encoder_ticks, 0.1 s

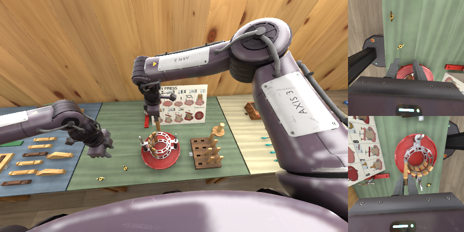R joints 111 -2 -118 78 -66 26 82, 502 46 297, 0 0 -100, -100 3 0, 9. L joints 110 66 -127 122 -69 -4 52, 377 285 221, 1 0 -100, 100 -3 1, 34. Torso joints 891. Base. Camera 131 -5 776, 61 -7 -79, -10 -99 0
3307,2023,710,2931,1292,2344,2978,9,3297,2797,598,3440,1262,2006,2634,34,891,0,0,2048

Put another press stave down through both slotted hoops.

3278,2015,698,2921,1307,2323,2975,0,3297,2796,598,3440,1263,2006,2634,34,891,0,0,2048
